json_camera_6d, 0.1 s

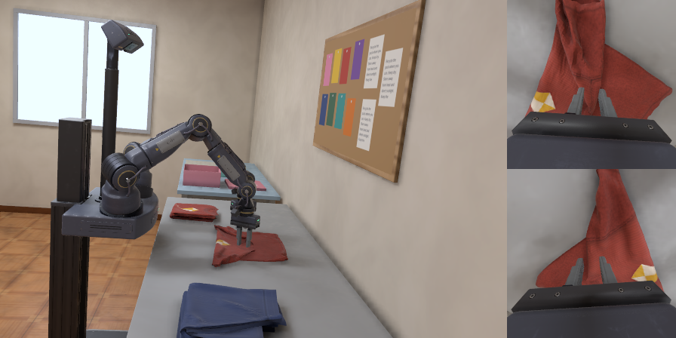R -40 301 1723, -8 99 15, -91 -13 40, 30. L -55 262 1948, -10 98 16, 87 1 48, 27. Base. Camera 642, 10 -98 -16
{"right": {"position": [-0.040, 0.301, 1.723], "rotation": [-0.411, 0.110, -0.905, -0.908, -0.131, 0.397], "gripper": 0.030}, "left": {"position": [-0.055, 0.262, 1.948], "rotation": [-0.475, -0.191, 0.859, 0.874, 0.009, 0.485], "gripper": 0.027}, "base": [0.000, 0.000, 0.000]}

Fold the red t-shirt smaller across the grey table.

{"right": {"position": [-0.040, 0.306, 1.723], "rotation": [-0.410, 0.109, -0.905, -0.909, -0.131, 0.396], "gripper": 0.030}, "left": {"position": [-0.056, 0.267, 1.948], "rotation": [-0.474, -0.191, 0.860, 0.875, 0.009, 0.485], "gripper": 0.027}, "base": [0.000, 0.000, 0.000]}
